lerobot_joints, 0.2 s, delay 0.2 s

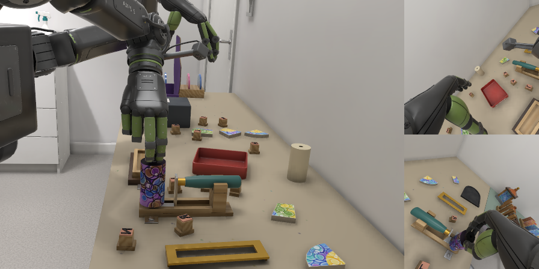R joints 124 0 -112 93 107 -102 151, 425 -19 118, 0 0 -100, 34 -94 0, 17, tips 17 31 124, 23 63 125, 6 64 125, -10 40 64, -21 40 57. L joints 107 60 -62 117 86 -104 54, 414 254 261, 0 0 -100, -100 0 0, 96, tips 15 12 123, 21 -106 124, 4 -106 125, -13 -107 122, -28 -104 102. Torso joints 274. Base. Camera 615 -640 358, -16 94 -30, 98 19 6
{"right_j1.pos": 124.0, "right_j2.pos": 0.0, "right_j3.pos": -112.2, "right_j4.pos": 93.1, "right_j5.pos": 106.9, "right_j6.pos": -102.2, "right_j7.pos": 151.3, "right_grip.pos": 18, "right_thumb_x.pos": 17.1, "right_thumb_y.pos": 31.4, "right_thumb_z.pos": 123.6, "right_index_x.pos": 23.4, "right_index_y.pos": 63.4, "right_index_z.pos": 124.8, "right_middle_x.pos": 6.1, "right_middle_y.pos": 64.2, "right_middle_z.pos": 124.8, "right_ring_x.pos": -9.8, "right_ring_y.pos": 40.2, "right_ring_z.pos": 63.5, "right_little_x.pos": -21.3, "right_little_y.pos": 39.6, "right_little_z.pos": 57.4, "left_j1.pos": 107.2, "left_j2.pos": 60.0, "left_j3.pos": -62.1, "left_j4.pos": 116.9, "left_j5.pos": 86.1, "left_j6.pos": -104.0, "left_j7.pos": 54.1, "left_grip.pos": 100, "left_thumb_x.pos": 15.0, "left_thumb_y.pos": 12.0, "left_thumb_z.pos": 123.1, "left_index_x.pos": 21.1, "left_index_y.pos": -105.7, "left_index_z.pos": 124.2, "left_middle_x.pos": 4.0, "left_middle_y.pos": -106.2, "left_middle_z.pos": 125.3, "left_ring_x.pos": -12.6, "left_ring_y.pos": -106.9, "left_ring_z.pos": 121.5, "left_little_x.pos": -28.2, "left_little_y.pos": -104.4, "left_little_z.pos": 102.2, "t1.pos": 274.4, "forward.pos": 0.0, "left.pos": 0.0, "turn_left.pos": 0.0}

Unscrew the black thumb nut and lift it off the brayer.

{"right_j1.pos": 124.4, "right_j2.pos": 14.7, "right_j3.pos": -108.1, "right_j4.pos": 115.0, "right_j5.pos": 83.3, "right_j6.pos": -84.8, "right_j7.pos": 116.8, "right_grip.pos": 3, "right_thumb_x.pos": 17.0, "right_thumb_y.pos": 56.0, "right_thumb_z.pos": 114.2, "right_index_x.pos": 21.7, "right_index_y.pos": 51.0, "right_index_z.pos": 121.1, "right_middle_x.pos": 5.2, "right_middle_y.pos": 50.6, "right_middle_z.pos": 119.8, "right_ring_x.pos": -9.7, "right_ring_y.pos": 40.2, "right_ring_z.pos": 58.9, "right_little_x.pos": -20.3, "right_little_y.pos": 40.6, "right_little_z.pos": 54.6, "left_j1.pos": 107.2, "left_j2.pos": 59.9, "left_j3.pos": -62.1, "left_j4.pos": 116.8, "left_j5.pos": 86.0, "left_j6.pos": -104.0, "left_j7.pos": 54.1, "left_grip.pos": 100, "left_thumb_x.pos": 15.0, "left_thumb_y.pos": 12.0, "left_thumb_z.pos": 123.1, "left_index_x.pos": 21.1, "left_index_y.pos": -105.6, "left_index_z.pos": 124.2, "left_middle_x.pos": 4.0, "left_middle_y.pos": -106.2, "left_middle_z.pos": 125.3, "left_ring_x.pos": -12.6, "left_ring_y.pos": -106.9, "left_ring_z.pos": 121.5, "left_little_x.pos": -28.2, "left_little_y.pos": -104.4, "left_little_z.pos": 102.2, "t1.pos": 274.3, "forward.pos": -0.1, "left.pos": 0.1, "turn_left.pos": 0.0}
